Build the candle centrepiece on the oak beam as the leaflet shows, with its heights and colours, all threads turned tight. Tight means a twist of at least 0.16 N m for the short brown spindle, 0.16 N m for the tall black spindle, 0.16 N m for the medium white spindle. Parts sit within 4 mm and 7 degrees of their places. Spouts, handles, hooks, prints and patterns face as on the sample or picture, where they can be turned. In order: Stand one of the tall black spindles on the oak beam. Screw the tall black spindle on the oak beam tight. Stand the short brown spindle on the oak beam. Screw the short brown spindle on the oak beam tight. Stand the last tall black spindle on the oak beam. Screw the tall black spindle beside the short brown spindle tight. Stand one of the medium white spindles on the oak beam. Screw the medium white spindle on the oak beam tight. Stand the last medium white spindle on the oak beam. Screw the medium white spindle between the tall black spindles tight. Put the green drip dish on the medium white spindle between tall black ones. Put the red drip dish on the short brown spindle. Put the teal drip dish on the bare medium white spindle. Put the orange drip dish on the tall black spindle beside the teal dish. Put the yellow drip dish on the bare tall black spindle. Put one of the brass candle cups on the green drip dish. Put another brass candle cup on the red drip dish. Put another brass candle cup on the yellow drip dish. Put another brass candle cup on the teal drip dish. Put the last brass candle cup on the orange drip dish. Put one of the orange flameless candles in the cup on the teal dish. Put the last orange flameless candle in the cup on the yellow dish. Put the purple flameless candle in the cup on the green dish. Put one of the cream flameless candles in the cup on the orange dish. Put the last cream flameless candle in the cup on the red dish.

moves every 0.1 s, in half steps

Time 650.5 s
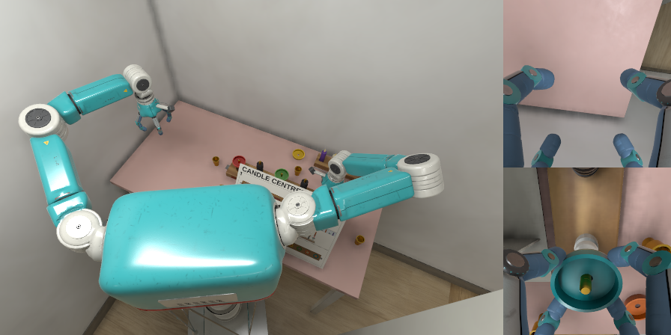C557 R580761393500600500594500534053t500467623i532500622m500533622r466500623e609657350 L414708438500600500547500411077t500545623i545500623m500455623r455500623e362651386

Rt500510498i488500497m498487497r514500497
R504502498t500501500i499500500m500499500r501500500
Rt500499500i501500500m500501500r499500500
R504502498t500498500i502500500m500502500r498500500
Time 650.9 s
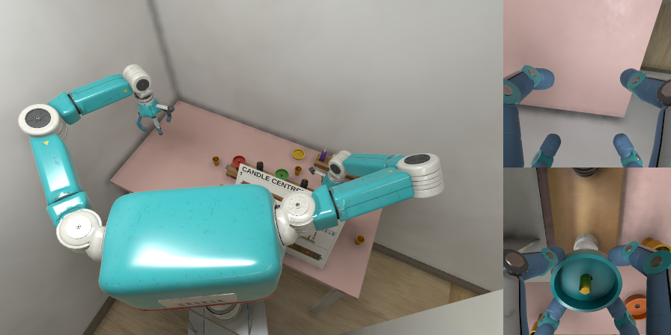C557 R580761393500600500594500534055t500466623i533500623m500534623r465500623e609657350 L413708438500600500547500411077t500545623i545500623m500455623r455500623e362651386

Rt500497500i503500500m500503500r497500500
Rt500493500i508500500m500507500r493500500
Rt500484499i516500500m500515500r485500500
Ri514500500r488500500
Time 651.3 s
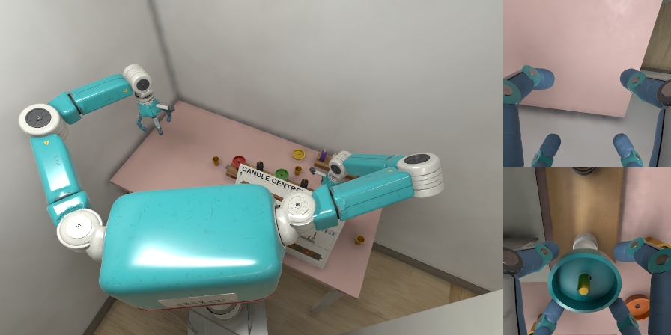C557 R580762393500600500594500534071t500457623i541500623m500541623r458500623e609657350 L414708438500600500547500411077t500545623i545500623m500455623r455500623e362651386

Rt500492500
Ri504500500
Rm500502500r498500500
hold
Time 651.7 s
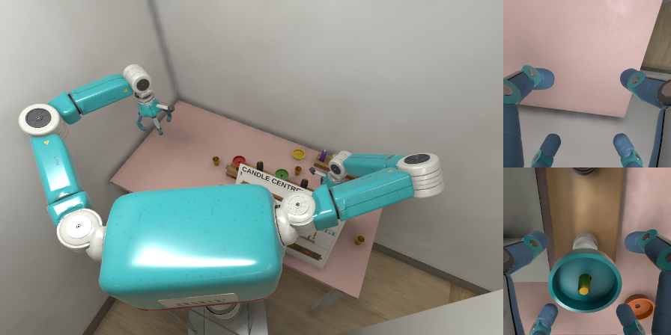C557 R580762393500600500594500534088t500449623i550500623m500550623r450500623e609657350 L414708438500600500547500411077t500545623i545500623m500455623r455500623e362651386

hold
hold
R504486498
R509462501
